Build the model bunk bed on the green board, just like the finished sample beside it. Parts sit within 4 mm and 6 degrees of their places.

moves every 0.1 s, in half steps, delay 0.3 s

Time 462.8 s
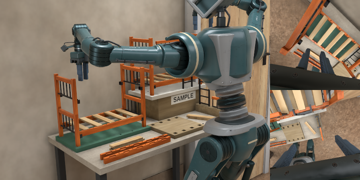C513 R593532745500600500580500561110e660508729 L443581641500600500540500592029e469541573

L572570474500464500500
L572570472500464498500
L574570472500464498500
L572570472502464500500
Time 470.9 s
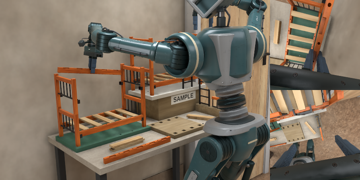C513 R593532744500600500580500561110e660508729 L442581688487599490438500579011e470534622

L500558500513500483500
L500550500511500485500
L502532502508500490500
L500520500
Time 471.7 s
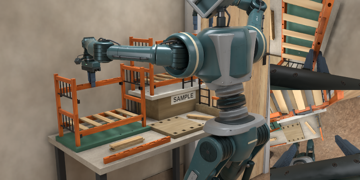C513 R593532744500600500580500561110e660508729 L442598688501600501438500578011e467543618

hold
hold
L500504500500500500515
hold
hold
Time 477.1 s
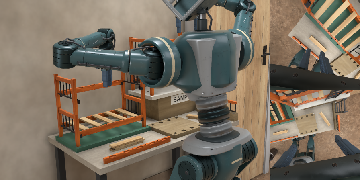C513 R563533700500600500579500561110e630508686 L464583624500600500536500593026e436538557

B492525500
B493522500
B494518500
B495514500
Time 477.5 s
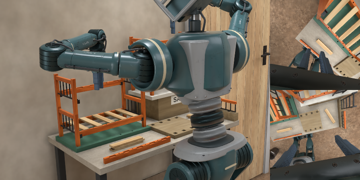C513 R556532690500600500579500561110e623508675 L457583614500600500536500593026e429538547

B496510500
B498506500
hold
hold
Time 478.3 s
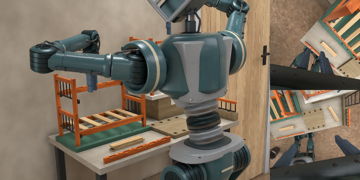C513 R552533684500600500579500561110e619508669 L453582608500600500536500593026e424538540

hold
L502494500500510500500
L504488501500520500503
L511488502500528500500
L517490503500534500500
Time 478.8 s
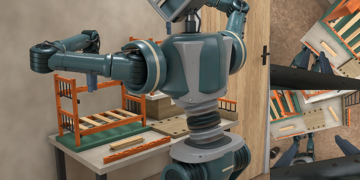C513 R552532684500600500579500561110e619508669 L453582608500600500537500593026e424538540

L519496504500536500500
L519502504498536500500
L521506504498536500500
L525512503500536500500
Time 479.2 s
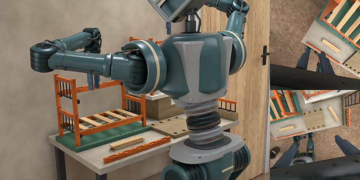C513 R552532684500600500579500561110e619508669 L457580609500600500560500580029e425537543

L531522502500536500500
L537532502500534498500
L546544505500536498500
L550552506500536500500
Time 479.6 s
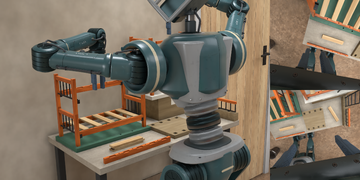C513 R552532684500600500579500561110e619508669 L461582609499600500578501563029e425538546

L559560506500536500500e504520540
L560564506500536498500e510520547
L555564507500534498500e510530545
L550562506502534500500e509532543
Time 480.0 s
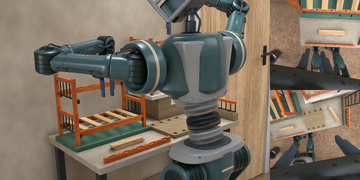C513 R552532684500600500579500561110e619508669 L472592610500600499592501540029e426543554

L544560505502536500500
L538556504500536498500
L534552505500536498500
L530552506500536500500
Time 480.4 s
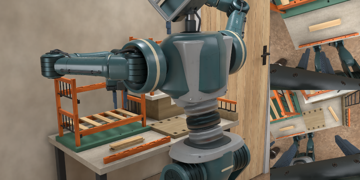C513 R552533684500600500579500561110e619508669 L484607612500600499599501513029e428549564

L528550504500534500500
L525550503502536500500
L521546504502536500500
L519544504500534498500
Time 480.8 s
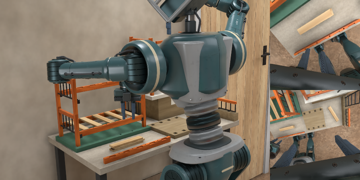C513 R552532684500600500579500561110e619508669 L491620613500600499598500482029e432556571

L517544503500536500500
L515542503500536500500
L513540503500536500500
L513538501500534500500
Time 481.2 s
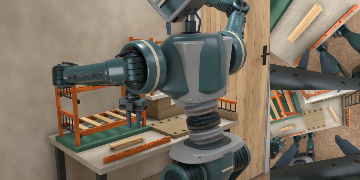C513 R552532684500600500579500561110e619508669 L496631614500600499590500456029e434561575

L511534502500534500500
L506530501502534498500
L504524501502528498500
L502518500500522500500
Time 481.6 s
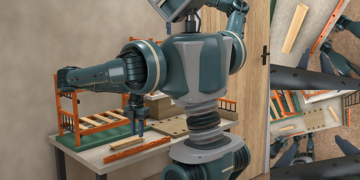C513 R552532684500600500579500561110e619508669 L498638614499600499577500436029e437565578

hold
L500502500
L500500500500500500500
hold
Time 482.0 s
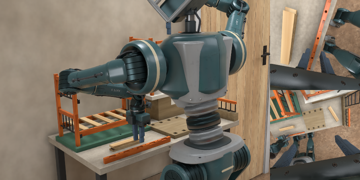C513 R552532684500600500579500561110e619508669 L499643614500600499562499422029e438566578

L500502500
L498514500
L498528500
L500534500e507512505
L500536500
L500534502
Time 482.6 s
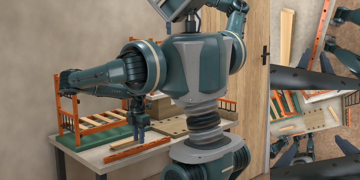C513 R552532684500600500579500561110e619508669 L498645614500600499562499422029e438568578

L500530500
L500518500
hold
hold
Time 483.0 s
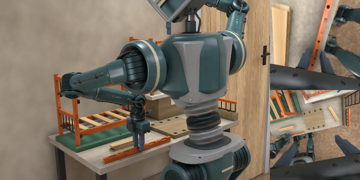C513 R552532684500600500579500561110e619508669 L498654614500600499562499422029e440571579

L500500500500500500471
hold
hold
hold
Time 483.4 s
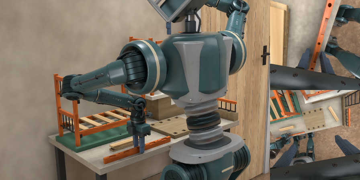C513 R552532684500600500579500561110e619508669 L498654614500600499562499422028e440572579

hold
hold
L500496500
L500478500
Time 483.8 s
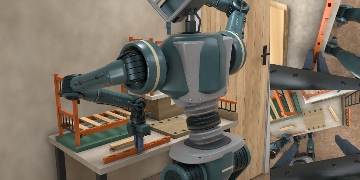C513 R552532684500600500579500561110e619508669 L498655614500600499562499422011e440572579

L500462500
L500460500500492500500
L498464500500482500500
L498468500500474500500
L498472500500468500500
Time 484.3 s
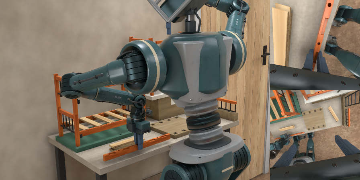C513 R552532684500600500579500561110e619508669 L498649614500600499563499422011e439568579

L497472503500464500500
L495468505500462500500
L495466505500464500500
L493464508500464502500
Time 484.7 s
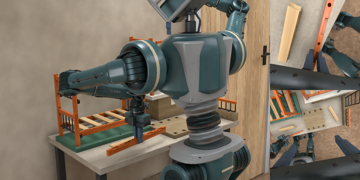C513 R552532684500600500579500561110e619508669 L498641615500600499580500440011e437567577

L490460510500464502500
L488456511500464500500e493476497
L486452511500462500500e493474497
L485448515500464500500e493474497
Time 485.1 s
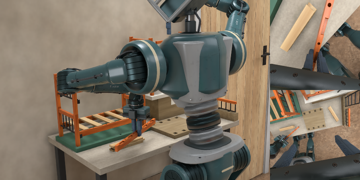C513 R552532684500600500579500561110e619508669 L497634616499600500592500462011e436564576

L481442518498464500500e494468499
L476436523500464500500
L473430526500464500500
L471424529500462500500
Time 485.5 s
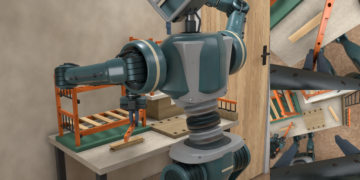C513 R552532684500600500579500561110e619508669 L493621620500600499600500493011e434558576

L472424531500464500500
L472426531500464500500
L474426530500464500500
L474426532500464502500
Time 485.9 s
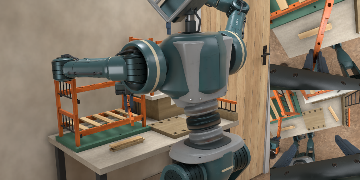C513 R552532684500600500579500561110e619508669 L488607625500600500598500518011e433550575

L476428534500464502500
L476430534500462500500
L478436533500462500500
L480440533500464500500
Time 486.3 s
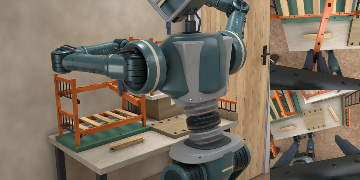C513 R552532684500600500579500561110e619508669 L482590632500600500589500545011e434542576

L482448530500464500500
L485456526500464500500
L487464523500464502500
L488470521502464502500
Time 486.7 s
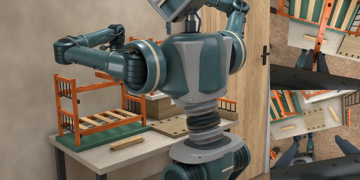C513 R552532684500600500579500561110e619508669 L477576639501600499573500568011e437535579

L489476517500464500500e510464500
L487480517500464500500e512458498
L489484517502464500500
L491488514502464500500
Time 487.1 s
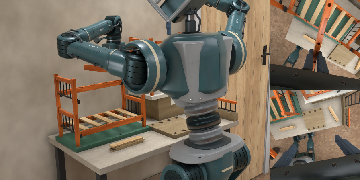C513 R552532684500600500579500561110e619508669 L474568645500600500548500588011e439529581

L490490512500464500500
L492490512500464500500
L492490512500464500500
L492492512500464500500
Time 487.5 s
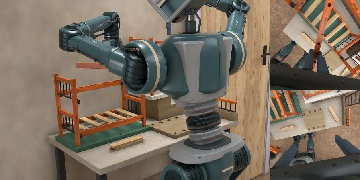C513 R552532684500600500579500561110e619508669 L471565648501600500522500598011e441525581

L493494514500462500500
L495496513500464500500
L494498511500464500500
L494498511500464500500
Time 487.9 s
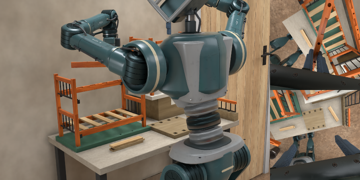C513 R552532684500600500579500561110e619508669 L470563650501600500497500600011e443523583

L494500511502464500500
L494502511502464502500
L496506509500464500500
L498508509500464500500
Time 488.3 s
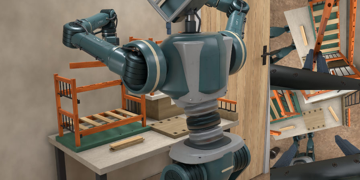C513 R552532684500600500579500561110e619508669 L469563653501600500469500595011e444522584

L497508507500470500500
L498508502500478500500
L500506500500488500500
hold
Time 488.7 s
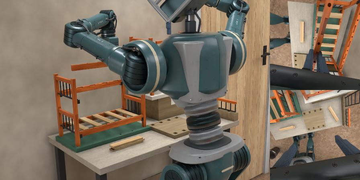C513 R552532684500600500579500561110e619508669 L468564655500600501442500582011e445522585

hold
L498508498497500503500
L498516498495500507500
L498518498493500508500
